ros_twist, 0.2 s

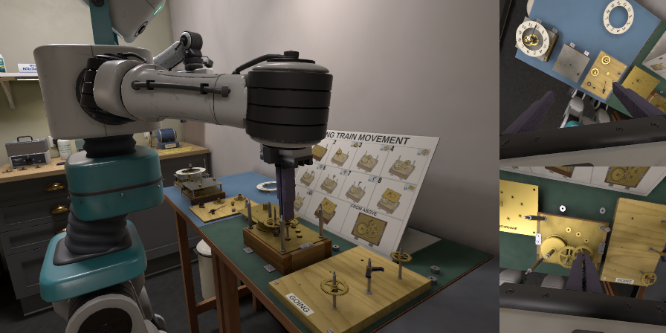R 359 -267 111, 0 0 -100, 0 -100 0, 3. L 353 239 317, 0 0 -100, 61 -79 0, 128. Base. Camera 1 -772 357, 46 86 -21, 87 -49 -7

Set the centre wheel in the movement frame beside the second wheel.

right_twist: {linear: {x: 0.000, y: 0.001, z: -0.014}, angular: {x: 0.00, y: 0.00, z: 0.00}}
right_gripper: {position: 0.000}
left_twist: {linear: {x: 0.000, y: 0.000, z: 0.000}, angular: {x: 0.00, y: 0.00, z: 0.00}}
left_gripper: {position: 0.128}
cmd_vel: {linear: {x: 0.000, y: 0.000}, angular: {z: 0.00}}
